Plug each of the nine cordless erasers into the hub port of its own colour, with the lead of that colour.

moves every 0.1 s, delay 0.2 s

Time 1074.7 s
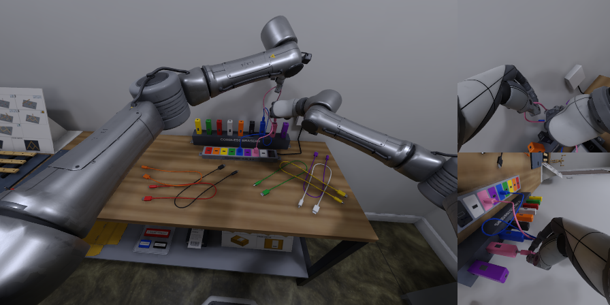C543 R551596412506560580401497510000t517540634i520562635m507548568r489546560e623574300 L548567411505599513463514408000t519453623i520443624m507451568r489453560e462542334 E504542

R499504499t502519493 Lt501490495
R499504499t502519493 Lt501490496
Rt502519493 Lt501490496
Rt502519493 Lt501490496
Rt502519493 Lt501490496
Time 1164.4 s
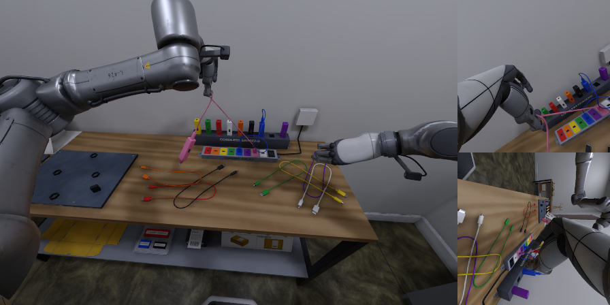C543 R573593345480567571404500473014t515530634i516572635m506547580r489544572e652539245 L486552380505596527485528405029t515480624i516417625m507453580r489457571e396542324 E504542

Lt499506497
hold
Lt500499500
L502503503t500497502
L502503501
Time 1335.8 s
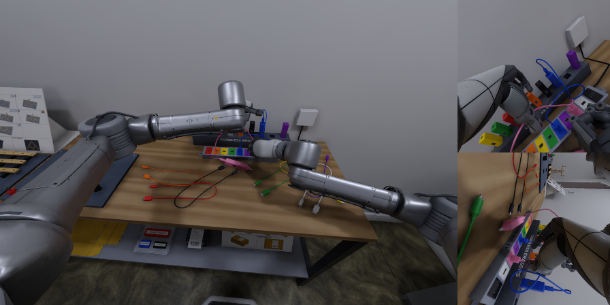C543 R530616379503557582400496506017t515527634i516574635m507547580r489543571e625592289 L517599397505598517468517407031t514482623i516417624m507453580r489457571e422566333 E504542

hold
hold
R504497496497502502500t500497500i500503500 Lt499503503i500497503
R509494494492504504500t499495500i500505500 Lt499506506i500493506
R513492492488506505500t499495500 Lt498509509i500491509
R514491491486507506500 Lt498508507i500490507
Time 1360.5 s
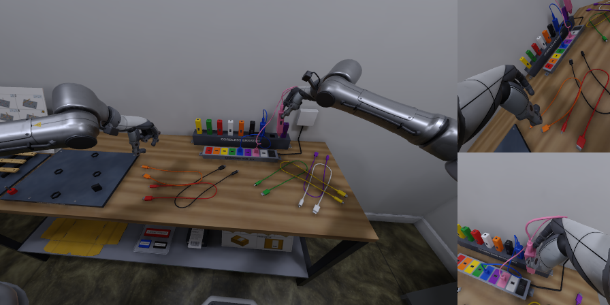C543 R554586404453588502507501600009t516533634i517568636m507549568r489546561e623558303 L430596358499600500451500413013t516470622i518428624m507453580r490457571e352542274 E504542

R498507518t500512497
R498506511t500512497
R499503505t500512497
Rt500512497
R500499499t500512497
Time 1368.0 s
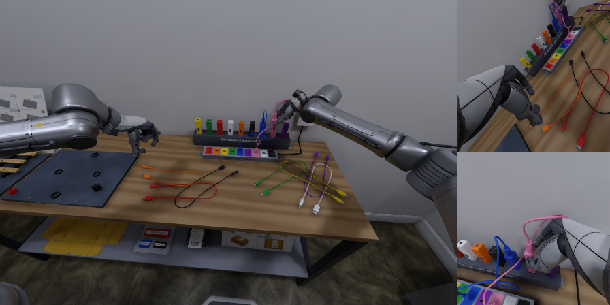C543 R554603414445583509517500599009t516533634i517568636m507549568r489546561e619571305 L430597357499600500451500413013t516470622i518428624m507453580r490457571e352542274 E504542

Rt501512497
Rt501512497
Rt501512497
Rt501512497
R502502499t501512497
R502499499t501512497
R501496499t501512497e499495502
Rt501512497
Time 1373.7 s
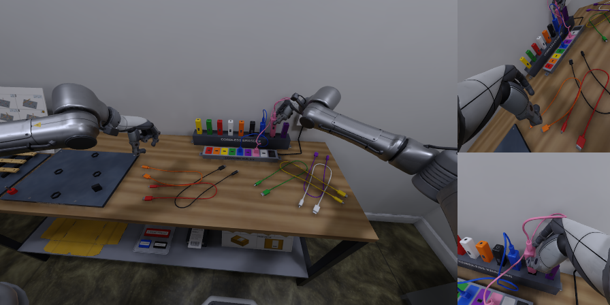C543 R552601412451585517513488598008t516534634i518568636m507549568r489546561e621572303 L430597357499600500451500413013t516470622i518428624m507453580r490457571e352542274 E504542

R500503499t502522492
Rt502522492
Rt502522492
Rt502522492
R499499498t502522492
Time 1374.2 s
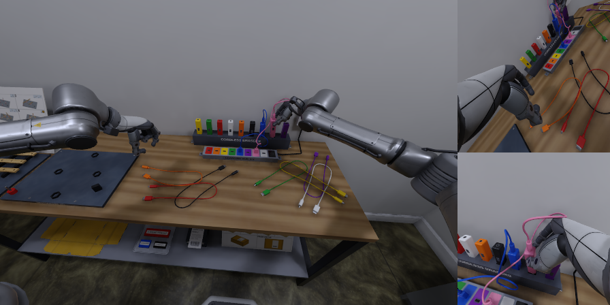C543 R552603412451585517513488598008t516534634i518568636m507549568r489546561e621573303 L430597357499600500451500413013t516470622i518428624m507453580r490457571e352542274 E504542

R498499498t502522492
R498499497t502522492
R499499497t502522492
Rt502522492
R500499498t503522492
Rt503522492
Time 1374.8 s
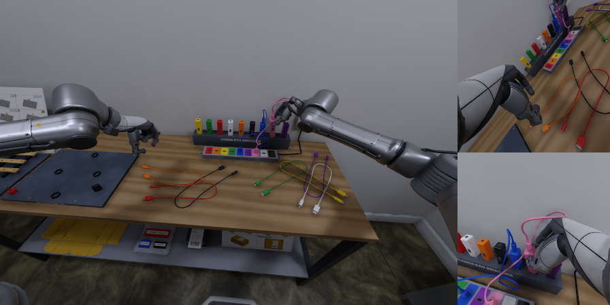C543 R551603412451585517513488598008t516534634i518568636m507549568r489546561e621573303 L430597357499600500451500413013t516470622i518428624m507453580r490457571e352542274 E504542

Rt503522492
Rt503522492
Rt503522492
Rt503522492
R501500499t503522492
R502500500499501501500t503522492
R503501501498502503500t503522492
R503500501497500504500t503522492
R504500502496497504500
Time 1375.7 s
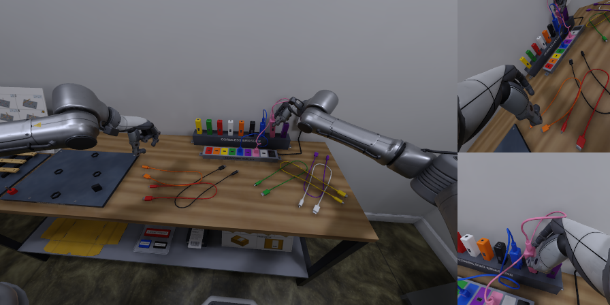C543 R551603412450585517515489598008t516534634i518568636m507549568r489546561e621573303 L430597357499600500451500413013t516470622i518428624m507453580r490457571e352542274 E504542

R504498502497498504500
R504498501497502504500
R504499501497501504500
R504500501497498504500
R504500501498498504500
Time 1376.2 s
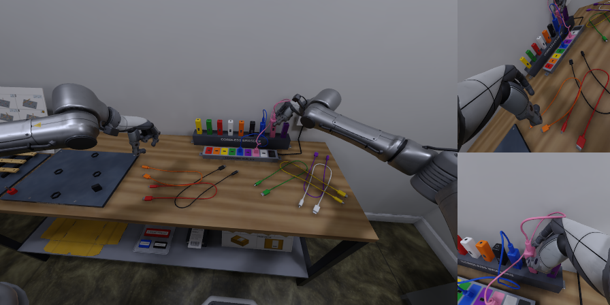C543 R552603413444582512514495599008t516534634i518568636m507549568r489546561e620572303 L430597357499600500451500413013t516470622i518428624m507453580r490457571e352542274 E504542

R504499501498501504500
hold
hold
hold
hold
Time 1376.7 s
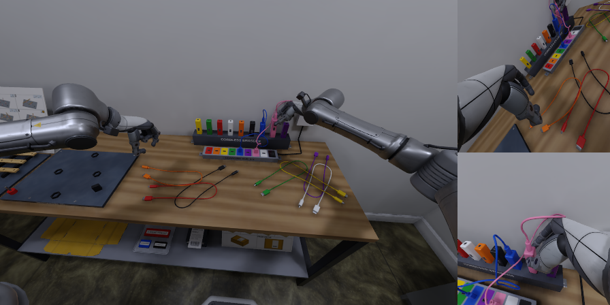C543 R554604414440579509514500599008t516534634i518568636m507549568r489546561e620571303 L430597357499600500451500413013t516470622i518428624m507453580r490457571e352542274 E504542

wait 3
R500499498
R500500498
R501501499499500501500
R501502500
R502502500499500502500
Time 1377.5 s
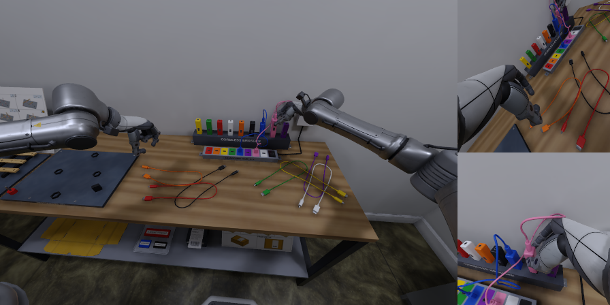C543 R554604414440579509514500599008t516534634i518568636m507549568r489546561e620572303 L430597357499600500451500413013t516470622i518428624m507453580r490457571e352542274 E504542

R502502500
hold
hold
hold
R500499498500499498500t504518494i502481493m500500499
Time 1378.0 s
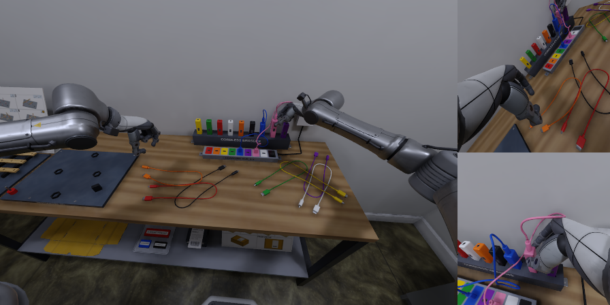C543 R554605414438578508514501599008t516534634i518568636m507549568r489546561e620572304 L430597357499600500451500413013t516470622i518428624m507453580r490457571e352542274 E504542

R500500499500499496500t504515496i501484495
R499501499500500494500t504513496i501486495
R498501499499500492500t504512497i501488496
R498501498499500489500t504511497
R499501499499500488500t503510497i501489497e492488509
R499501499498500488500t503510497i501490497
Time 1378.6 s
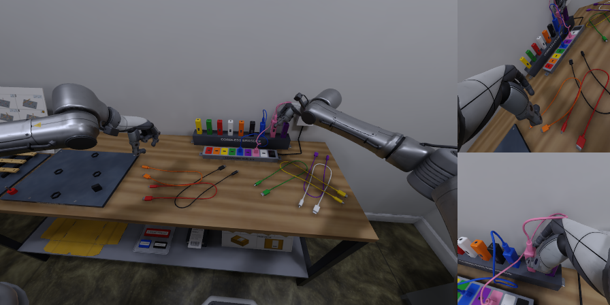C543 R554606414448585507513500599009t516533634i516568635m507549567r489546561e618570306 L430597357499600500451500413013t516470622i518428624m507453580r490457571e352542274 E504542

R499501499498500488500t503510498
R498502499498500489500t503509498i501491498
R499502499499500490500t503509498
R499502499499500492500t503509498
Rt503509498
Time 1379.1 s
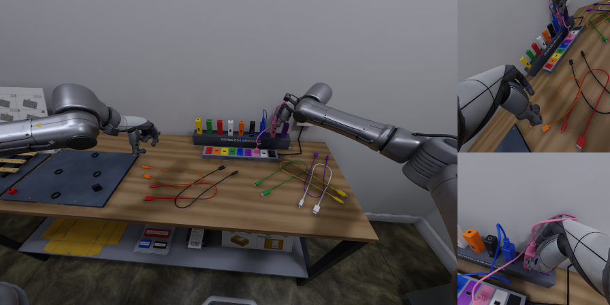C543 R554608415464593504513501599010t516532634i516568636m507549567r489546561e614565310 L430597357499600500451500413013t516470622i518428624m507453580r490457571e352542274 E504542

R500500499500500498500t503509498
R501501498t503509498
Rt503509498
Rt503509498
R501500499t503509498
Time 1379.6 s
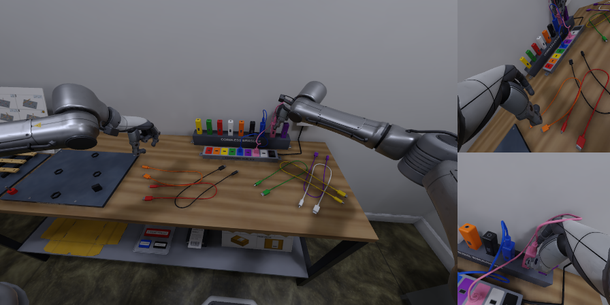C543 R554609414470595504513500599010t516533634i516568636m507549567r489546561e613565310 L430597357499600500451500413013t516470622i518428624m507453580r490457571e352542274 E504542

Rt502507498i501494498
Rt501502500i500498500
R501499499t500499500i500501500
hold
Rt500499500
Rt500499500i500501500
R500497498t500497500i500503500
R502494498500500501500t499494500i500507500m500499503r500499503
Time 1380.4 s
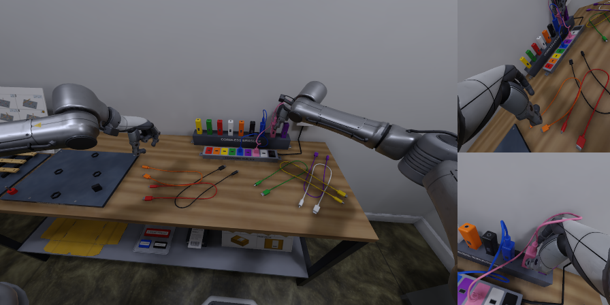C543 R554609414470595504513500599013t515530634i516570636m507549567r489546561e613565310 L430597357499600500451500413013t516470622i518428624m507453580r490457571e352542274 E504542

R504489498500500502500m500498507r500498506
R507486497501500503500m499499509r500497507
R509483497501500503500m499499507r500499506
R511483496m500500505r500500504
R511484495r500500503
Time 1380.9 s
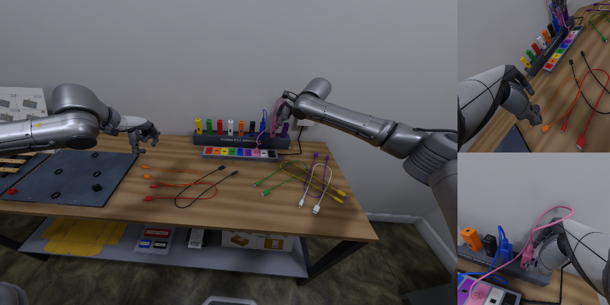C543 R556604414467594504513500599021t514525634i516577636m507547576r489543568e616563309 L430597357499600500451500413013t516470622i518428624m507453580r490457571e352542274 E504542

R510488491m500501502
R509490486m500501502
R507493478
R505495472
R503496467
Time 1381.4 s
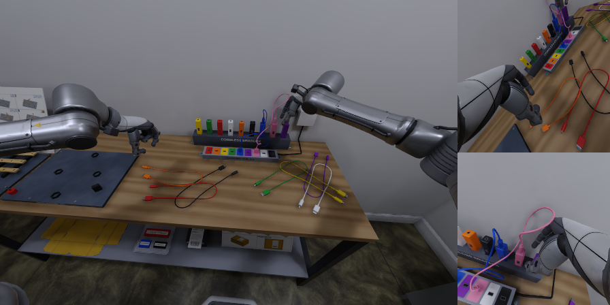C543 R560598408466594505514500599021t514524634i516577636m507547580r489543571e622560304 L430597357499600500451500413013t516470622i518428624m507453580r490457571e352542274 E504542

R502497464e519496482
R502498465
R502499467
R502500474
R502499481
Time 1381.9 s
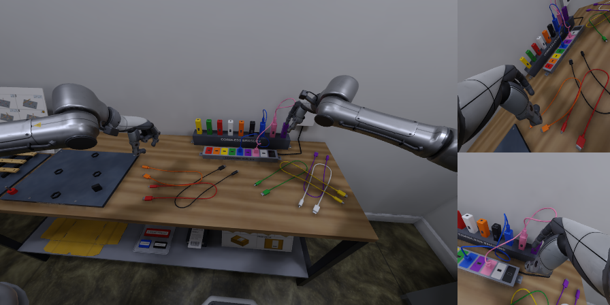C543 R561597391467594505514499599021t514524634i516577636m507547580r489543571e632559294 L430597358499600500451500413013t516470622i518428624m507453580r490457571e352542274 E504542

R501500489
hold
hold
hold
R503499494502496498500t501504500i500495500 L513501495500504500500t500496500i500503500
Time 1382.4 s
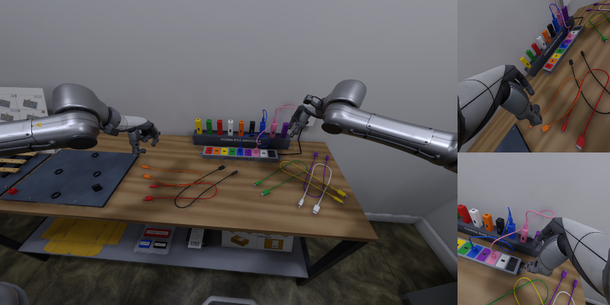C543 R562597387466594504513500599021t514524634i516577636m507547580r489543571e634559291 L430597358499600500451500413013t516470622i518428624m507453580r490457571e352543274 E504542

R507498489505492496500t500505499i500494499m500500499 L527504491500508500500t500498499i500502499
R512498485507488494500t500501500i500498500m499500500 L541507487500513500500t500493498i501507498m500500499r500500498
R514498484508486493500t500501500i500498500 L549508486500517500500t500498500i500502500m499500501r499500500
R513498484509485492500t500504499i500494499m500500499r500500499 L549509486500519500500t500497500i500503500m499500500
R512498484509484492500t500501500i499500500m500500501r499500500 L544510487500519499500t500491498i501508497m500500497r500500498
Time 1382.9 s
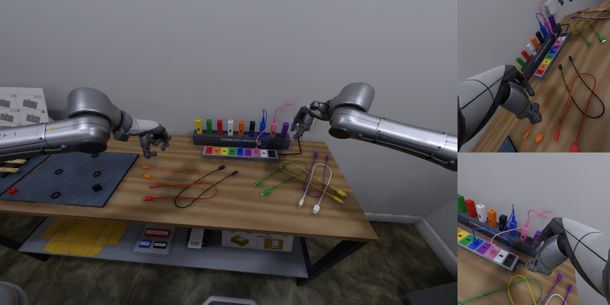C543 R566596382474596509495489599016t515528634i517572636m506547580r489543571e639557285 L447600353499600500435499424006t517465622i518433623m507453580r489457571e355549283 E504542

R511498484509484492500m500500501r500500501 L539511487500519499500t500501501i500500501m500500501r500500501
R511497484510484492500i500503500m500500501r500500501 L536511488500520499500m500500502
R511498485509485493500 L532510490500520499500
R511498485509485493500 L530510491500520499500
R510499485509484492500e509488481 L527510491500519500500t500501500
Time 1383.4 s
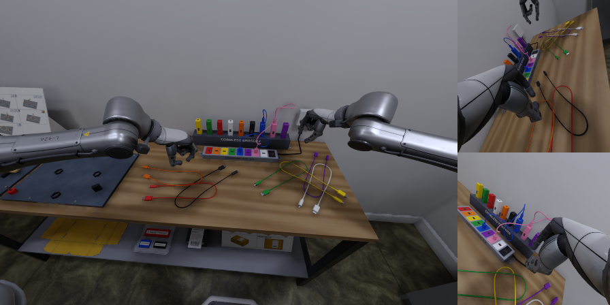C543 R573596375484597520466476591015t515529634i517572635m507547581r489543572e645554274 L465606348500600500413500451006t517465623i518433624m507453580r489457572e363557296 E504542

R510499486509484492500e508487482 L525511492500519500500
R510498486509484492500e507486482 L523511493500520500500
R510499486509485492500e505487483 L521512493500520499500e518507518
R510499486509485492500 L519513493500519499500
R509497486509485493500 L517512494500519500500
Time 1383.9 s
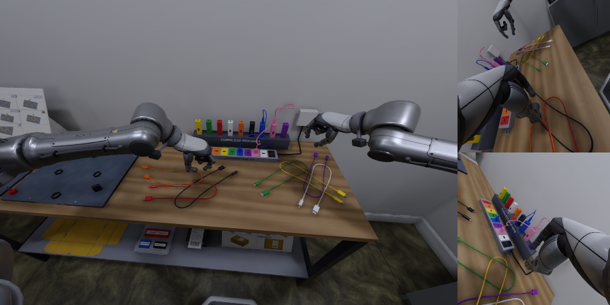C543 R578595369491595531441470575015t515529634i517572635m507547581r489543572e649547263 L477611344500600500402500481007t517466623i518433624m507453580r489457572e372562306 E504542

R509498486509484493500 L515515494500519500500
R510499486509484492500 L514515495500520500500
R510499486509484492500 L512517496500520499500
R509499486509485492500 L510517497500519500500
R509499486509485491500 L506519497500514500500
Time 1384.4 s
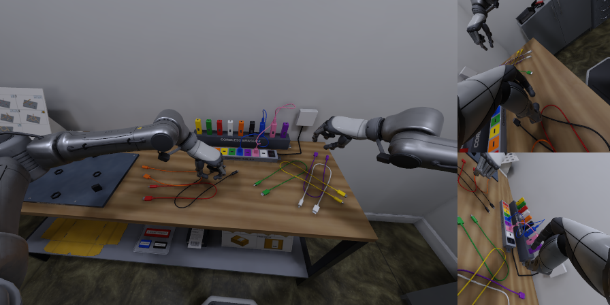C543 R583595363493589544419468550015t515529634i517572635m507547581r489543572e651538255 L485619342500600500401500516007t517466623i518433624m507453580r489457572e380567313 E504542

R510499486509484491500 L503517498500509500500
R510498486509484491500 L500511498500505500500
R509498485509484492500 L500503499
R510499485509484492500
R511499485509484492500
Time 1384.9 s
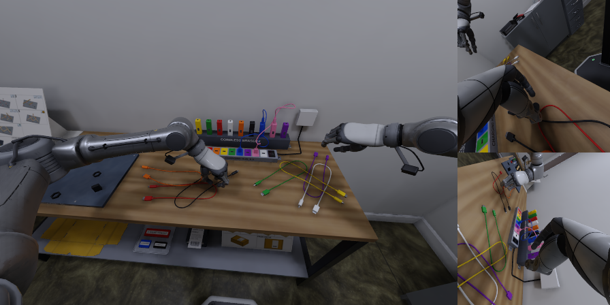C543 R589595357492582557406475522015t515529634i517572635m507547581r489543572e652533248 L487626342500600500405500531007t517466623i518433624m507453580r489457572e385571316 E504542

R511499485509484491500
R512498485509484491500
R512499484509483492500
R513499484508484492500
R512499485507486493500
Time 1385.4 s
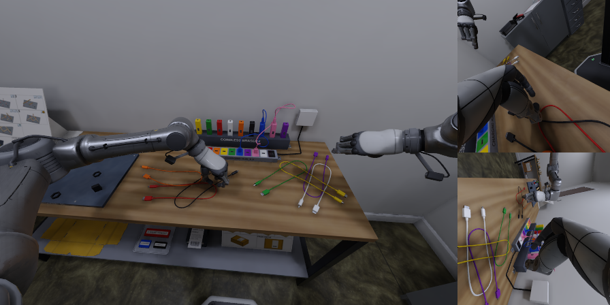C543 R595594350485573567401488491015t515529634i517572635m507547581r489543572e652533241 L487626342500600500405500531007t517466623i518433624m507453580r489457572e385571316 E504542

R510499488506489494500
R508499491504492496500
R505499493503495497500
R502499495502497498500
hold
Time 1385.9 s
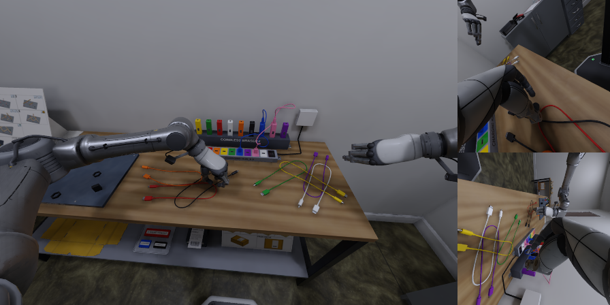C543 R599594345480567571404499473015t515529634i517572635m507547581r489543572e652531238 L487626342500600500405500531007t517466623i518433624m507453580r489457572e385571316 E504542

hold
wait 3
L497500499
R498499499
hold
hold
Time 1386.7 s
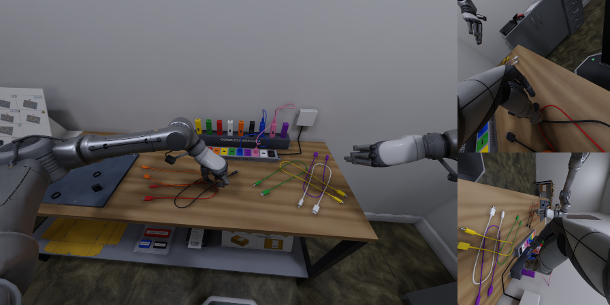C543 R600594344479567571404500472015t515529634i517572635m507547581r489543572e652531237 L486626342500600500405500531007t517466623i518433624m507453580r489457572e384571316 E504542

hold
L500512499
L500524499
L500529499
L499524500
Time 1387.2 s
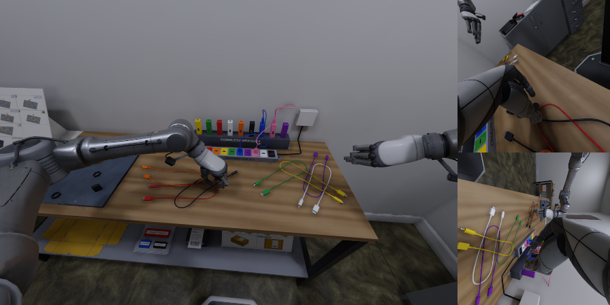C543 R599594344479567571404500472015t515529634i517572635m507547581r489543572e652531237 L487631342500600500405500531007t517466623i518433624m507453580r489457572e385574315 E504542

R499499499 L499517499
L499511499
L499506499
L499503499
hold
